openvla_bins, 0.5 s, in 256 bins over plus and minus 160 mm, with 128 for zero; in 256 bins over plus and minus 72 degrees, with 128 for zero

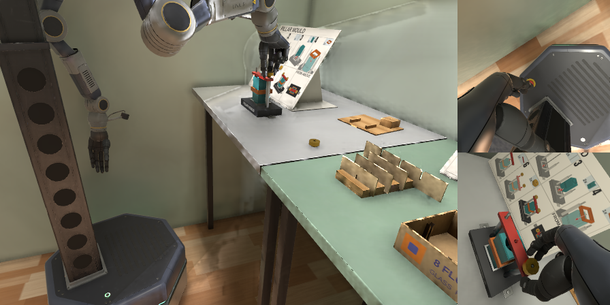R 129 -260 928, -1 91 42, 55 -35 76, 35, tips 15 22 124, 24 72 125, 6 72 125, -10 41 65, -21 40 59. L -488 47 1141, 25 92 -31, 41 -39 -83, 96, tips 15 12 123, 21 -106 124, 4 -106 125, -13 -107 122, -28 -104 102. Base. Camera 1109, 1 -90 -43

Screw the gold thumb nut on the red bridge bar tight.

129 128 127 129 33 82 92 128 128 128 128 128 128 128 128 128 128 127 129 128 128 128 128 128 128 128 128 128 255 128 128 128 128 128 128 128 128 128 128 128 128 128 128 128 128 128 128
